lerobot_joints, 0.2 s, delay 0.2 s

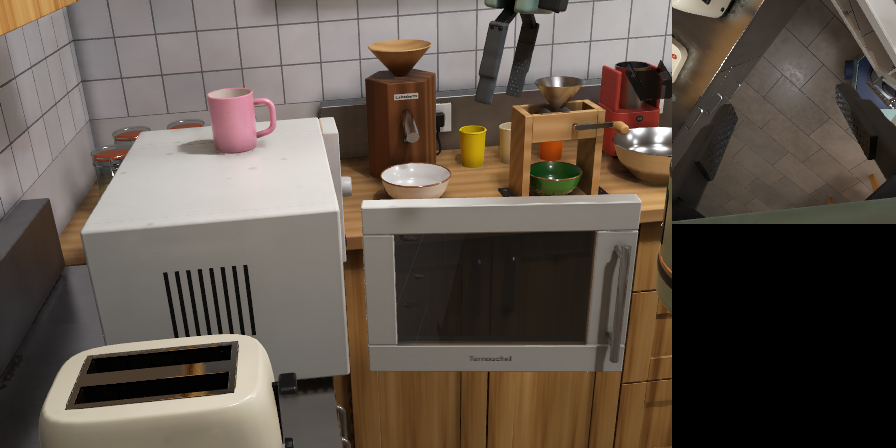R joints -39 16 34 111 -18 46 76, 235 468 1376, 13 16 -98, 12 -98 -15, 80. Torso joints 428. Camera -137 1170 1567, 61 -68 -40, -76 -64 -6
{"j1.pos": -39.0, "j2.pos": 15.6, "j3.pos": 33.8, "j4.pos": 110.8, "j5.pos": -17.7, "j6.pos": 46.0, "j7.pos": 75.8, "grip.pos": 100, "t1.pos": 428.3}

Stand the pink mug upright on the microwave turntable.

{"j1.pos": -27.0, "j2.pos": 15.0, "j3.pos": 30.8, "j4.pos": 119.3, "j5.pos": -21.4, "j6.pos": 21.4, "j7.pos": 58.6, "grip.pos": 100, "t1.pos": 428.5}
